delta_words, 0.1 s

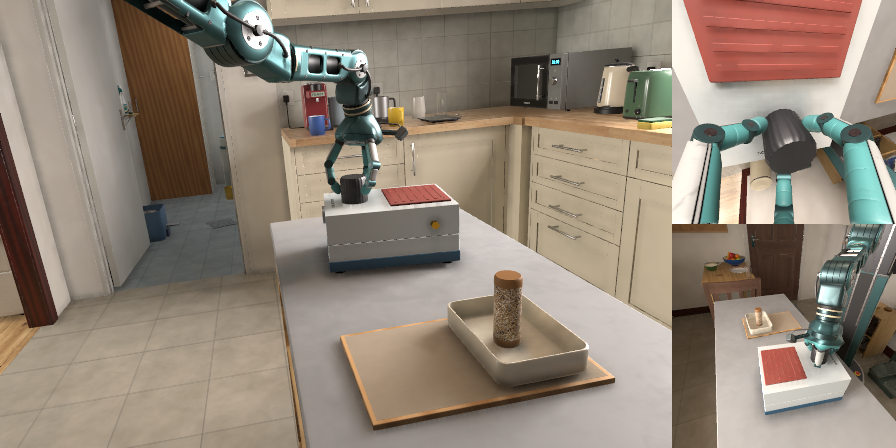R 23 225 980, -14 96 -25, -43 -29 -86, 49, tips 0 -30 151, 28 16 152, -31 18 153. Base. Camera 1178, -2 29 96, 100 8 0

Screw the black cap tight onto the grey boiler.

R left 3 up 1 near 3 cw 4 close 15t500528487i461479475m542476473 B500500500
